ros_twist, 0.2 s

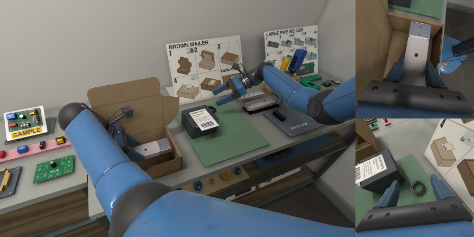R 614 -349 91, 53 63 -58, 77 -64 0, 76. L 586 96 91, -19 -52 -83, -94 34 0, 52. Base. Camera 215 248 566, 56 -50 -66, -66 -75 1

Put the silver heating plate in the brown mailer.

right_twist: {linear: {x: 0.000, y: 0.000, z: 0.000}, angular: {x: 0.00, y: 0.00, z: 0.00}}
right_gripper: {position: 0.076}
left_twist: {linear: {x: -0.001, y: 0.001, z: -0.164}, angular: {x: 0.00, y: 0.00, z: 0.00}}
left_gripper: {position: 0.042}
cmd_vel: {linear: {x: 0.000, y: 0.000}, angular: {z: 0.00}}
